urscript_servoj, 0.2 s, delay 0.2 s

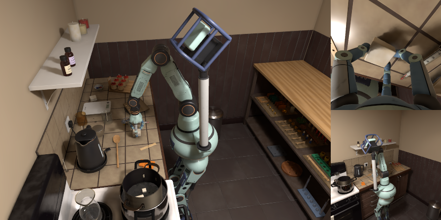R joints 8 15 136 2 24 84, 330 -48 953, 1 0 -100, -5 -100 0, 49, tips 0 -48 148, 18 16 147, -20 16 147. Torso joints 315. Base. Camera 287 1268 2034, -10 -81 -57, -99 13 -2
servoj([0.1426, 0.2641, 2.3699, 0.0262, 0.4184, 1.4597])
rq_move(167)
set_thumb([0.000, -0.048, 0.148])
set_index([0.018, 0.016, 0.147])
set_middle([-0.020, 0.016, 0.147])
set_torso([0.315])
set_base([0.000, 0.000, 0.0000])

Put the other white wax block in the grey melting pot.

servoj([0.1176, 0.0557, 2.3101, 0.0373, 0.6962, 1.4565])
rq_move(194)
set_thumb([0.000, -0.030, 0.145])
set_index([0.016, 0.004, 0.145])
set_middle([-0.021, 0.010, 0.146])
